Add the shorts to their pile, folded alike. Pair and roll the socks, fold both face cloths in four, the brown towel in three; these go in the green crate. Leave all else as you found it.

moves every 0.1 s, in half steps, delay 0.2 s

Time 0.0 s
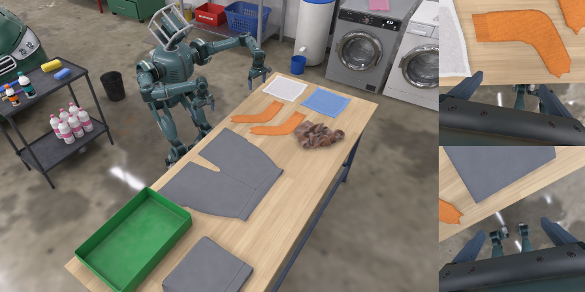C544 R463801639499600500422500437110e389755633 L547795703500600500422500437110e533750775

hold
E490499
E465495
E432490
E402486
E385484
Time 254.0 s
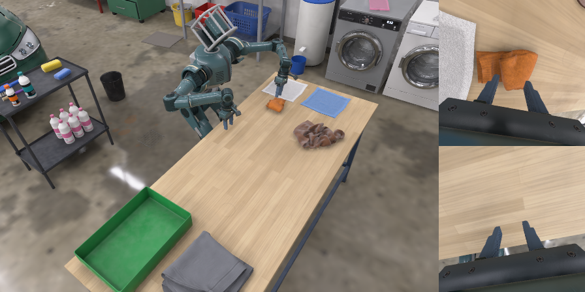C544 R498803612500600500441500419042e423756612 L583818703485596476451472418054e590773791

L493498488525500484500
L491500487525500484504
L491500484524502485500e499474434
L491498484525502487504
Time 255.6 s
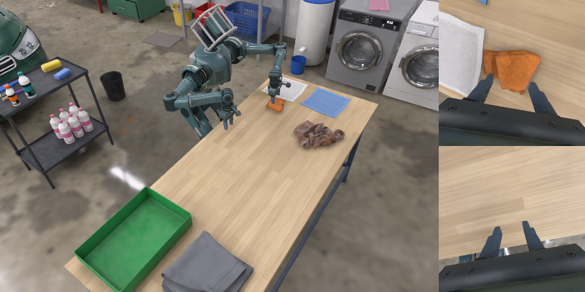C544 R498804612500600500441500419042e423756612 L578818695514597522450526417069e588761756

L496530488498496501500
L496532491498496501500
L496534495
L499534498
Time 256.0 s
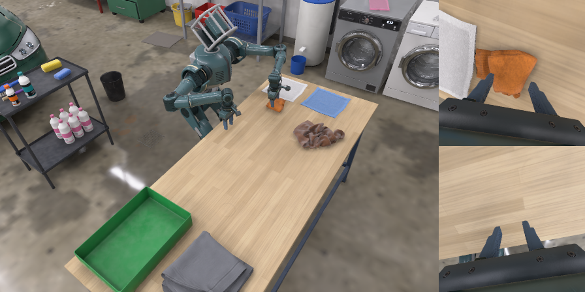C544 R498804612500600500441500419042e423756612 L577823692512597521452525416069e588764754

L500532500
L501526502
L501520502
L501512502
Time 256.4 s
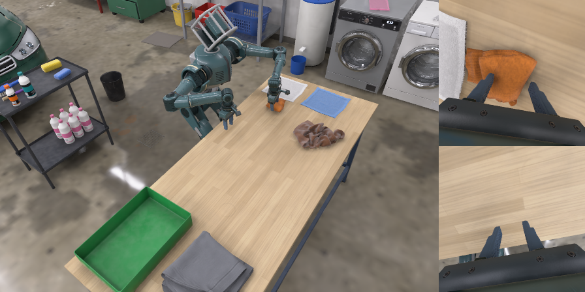C544 R498804612500600500441500419042e423756612 L577830692512597521452524416069e588768753

L500504500
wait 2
L501500502500498500493
L502502503498498501487
L504504505
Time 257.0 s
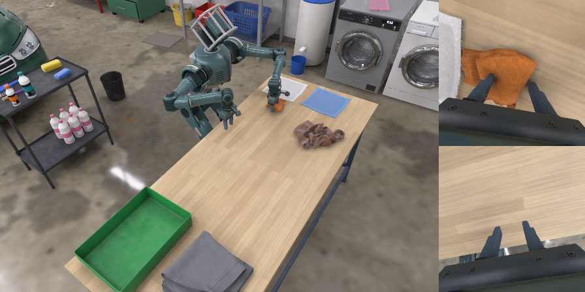C544 R498804612500600500441500419042e423756612 L577833692512597521452524416069e588770753

L504504505498500501492
L504504505498500501500
L504502505497500502492
L504502505495500504500
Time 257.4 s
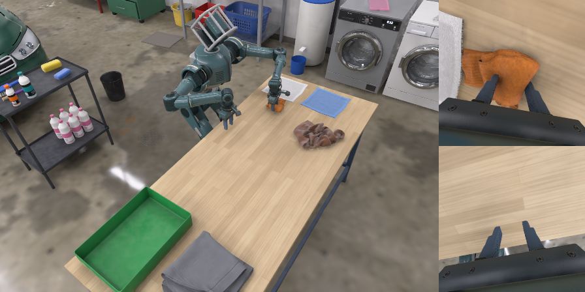C544 R498803612500600500441500419042e423756612 L578833693511597520453523415051e588770755

L502502506492500503494
L502502506492500503500
L504502505494500505493
L505502506492500506500
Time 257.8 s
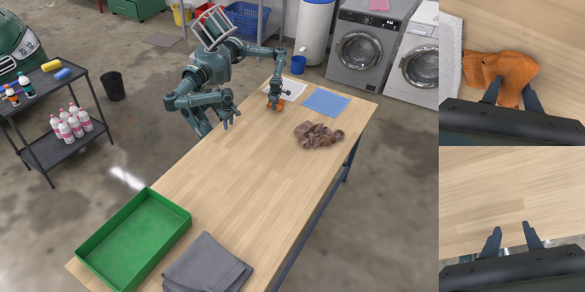C544 R498804612500600500441500419042e423756612 L578833694509598517452519414039e589771758

L503502508491500504494
L502502506489500505500
L502502503488500507493
L504500505486500508500e505498534
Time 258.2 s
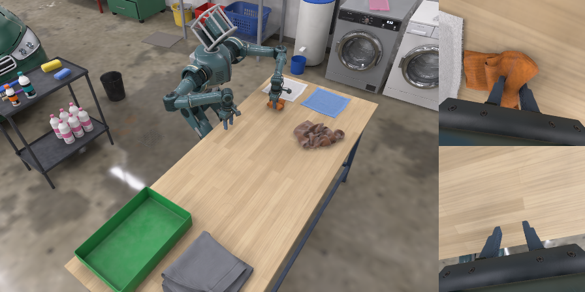C544 R498804612500600500441500419042e423756612 L579833696506599511452513413027e590771763

L502500503486500508500
hold
hold
hold
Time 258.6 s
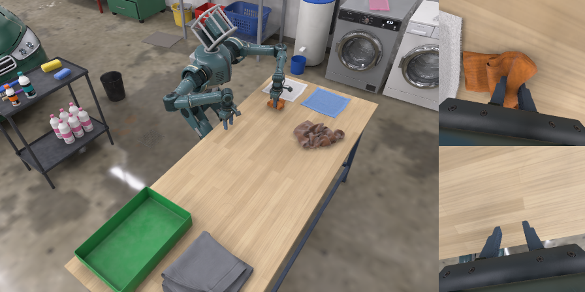C544 R498804612500600500441500419042e423756612 L580832696501600501451501413022e591771770

hold
hold
hold
L500500500
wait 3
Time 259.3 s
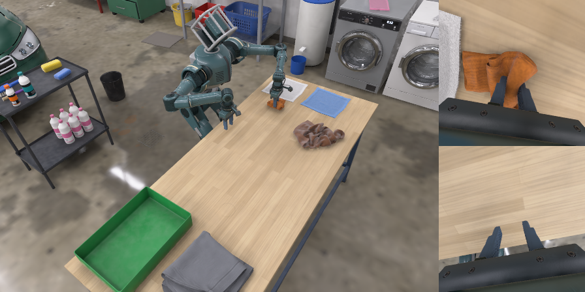C544 R498803612500600500441500419042e423756612 L579832696501600500451500413022e591771770

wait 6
L500500500495500504500
L501498502489500505500
L501496502486500508500
L501494502484500509497
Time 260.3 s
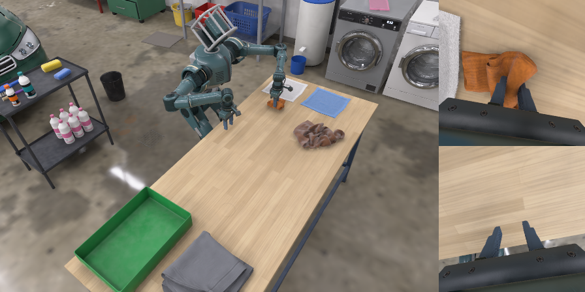C544 R498804612500600500441500419042e423756612 L579832696499600498451498413022e591772771

L501496502484500509500
L501496502484500509497
L501494502483502510500
L502494503483502510500
